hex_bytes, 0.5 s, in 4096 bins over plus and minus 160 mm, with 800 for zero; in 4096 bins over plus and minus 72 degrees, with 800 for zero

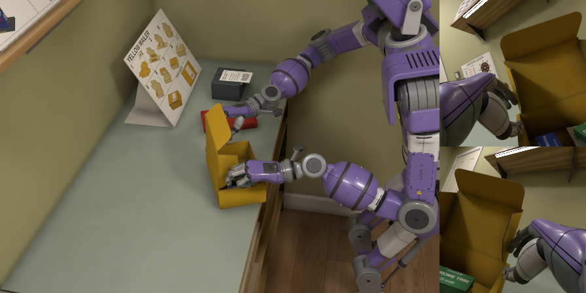R -40 1007 1343, -52 68 -51, -71 -68 -18, 26, tips 16 28 124, 24 69 125, 7 69 125, -10 40 66. L 11 1006 1129, -66 73 17, 75 62 24, 32, tips 17 -26 123, 24 -73 125, 6 -73 125, -10 -40 66. Base. Camera 1921, -2 61 79, 100 4 0

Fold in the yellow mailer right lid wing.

7DA87F6EC86975C8C25387F68838077F783F7FF80084B80A8008008007F68127E27AD7E77F380F7E28427F9800800800800800800800800800800800800
